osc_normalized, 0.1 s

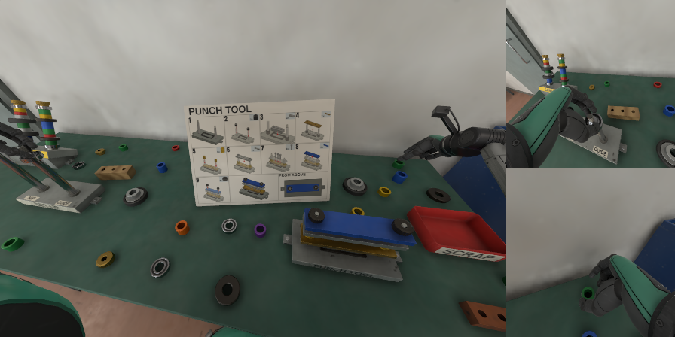R 744 -386 56, 30 40 -86, 80 -61 0, 29, tips 15 16 124, 15 77 126, 6 43 75, -10 40 66, -22 39 60. L 371 692 207, 27 -24 -93, -74 -68 -5, 19, tips 15 -30 124, 24 -64 125, 6 -64 126, -9 -40 66, -22 -39 59. Base. Head 13 33. Camera 159 20 445, 71 19 -67, 23 -97 -4

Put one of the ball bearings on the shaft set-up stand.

[0.000, 0.000, 0.000, 0.000, 0.000, 0.000, 0.39, 0.000, 0.000, 0.000, 0.000, 0.000, 0.000, 0.000, 0.000, 0.000, 0.000, 0.000, 0.000, 0.000, 0.000, 0.000, 0.000, 0.000, 0.007, 0.000, 0.000, 0.000, 0.49, 0.000, 0.000, 0.000, 0.000, -0.006, 0.000, 0.000, -0.007, 0.000, 0.000, 0.000, 0.000, 0.000, 0.000, 0.000, 0.000, 0.000, 0.000, 0.000, 0.000]
